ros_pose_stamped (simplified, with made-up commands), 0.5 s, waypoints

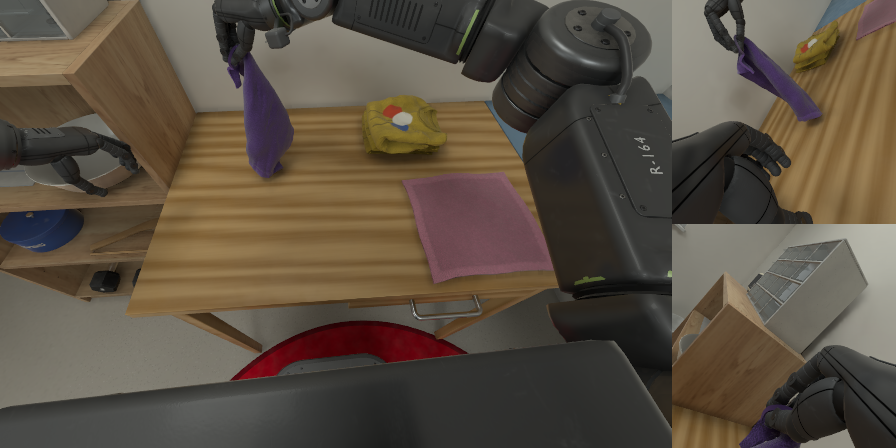R 620 125 1045, 23 43 -88, 41 78 48, 0, tips 14 33 105, 19 43 106, 2 40 105, -11 38 102, -24 39 92. L 451 326 942, 8 -6 -100, -76 65 -10, 44, tips 12 -11 104, 18 -68 106, 3 -68 105, -10 -68 102, -23 -70 92. Base. Head -6 57. Camera 123 -5 1264, 54 -6 -84, -10 -100 0
right_pose: {position: {x: 0.6199, y: 0.1252, z: 1.0447}, orientation: {x: 0.233, y: 0.940, z: 0.241, w: 0.061}}
right_gripper: {position: 0.0000}
right_thumb: {thumb_x: 0.0140, thumb_y: 0.0325, thumb_z: 0.1047}
right_index: {index_x: 0.0189, index_y: 0.0427, index_z: 0.1057}
right_middle: {middle_x: 0.0017, middle_y: 0.0403, middle_z: 0.1052}
right_ring: {ring_x: -0.0107, ring_y: 0.0384, ring_z: 0.1022}
right_little: {little_x: -0.0235, little_y: 0.0395, little_z: 0.0919}
left_pose: {position: {x: 0.4509, y: 0.3263, z: 0.9424}, orientation: {x: -0.419, y: 0.907, z: -0.045, w: 0.022}}
left_gripper: {position: 0.0441}
left_thumb: {thumb_x: 0.0121, thumb_y: -0.0112, thumb_z: 0.1044}
left_index: {index_x: 0.0177, index_y: -0.0680, index_z: 0.1055}
left_middle: {middle_x: 0.0035, middle_y: -0.0678, middle_z: 0.1049}
left_ring: {ring_x: -0.0101, ring_y: -0.0680, ring_z: 0.1018}
left_little: {little_x: -0.0234, little_y: -0.0699, little_z: 0.0920}
base: {forward: 0.0000, left: 0.0000, turn_left: 0.000}
head: {pan: -0.100, tilt: 1.000}

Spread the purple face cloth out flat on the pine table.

right_pose: {position: {x: 0.5926, y: 0.1002, z: 1.0166}, orientation: {x: 0.242, y: 0.938, z: 0.240, w: 0.058}}
right_thumb: {thumb_x: 0.0156, thumb_y: 0.0576, thumb_z: 0.0927}
right_index: {index_x: 0.0158, index_y: 0.0274, index_z: 0.0986}
right_middle: {middle_x: 0.0037, middle_y: 0.0330, middle_z: 0.1012}
right_ring: {ring_x: -0.0106, ring_y: 0.0379, ring_z: 0.1026}
right_little: {little_x: -0.0235, little_y: 0.0394, little_z: 0.0919}
left_pose: {position: {x: 0.4508, y: 0.3263, z: 0.9423}, orientation: {x: -0.419, y: 0.907, z: -0.044, w: 0.022}}
left_gripper: {position: 0.0444}
left_thumb: {thumb_x: 0.0122, thumb_y: -0.0110, thumb_z: 0.1044}
left_index: {index_x: 0.0177, index_y: -0.0676, index_z: 0.1055}
left_middle: {middle_x: 0.0035, middle_y: -0.0679, middle_z: 0.1049}
left_ring: {ring_x: -0.0101, ring_y: -0.0681, ring_z: 0.1018}
left_little: {little_x: -0.0233, little_y: -0.0700, little_z: 0.0920}
base: {forward: 0.0001, left: -0.0002, turn_left: 0.000}
head: {pan: -0.100, tilt: 0.998}
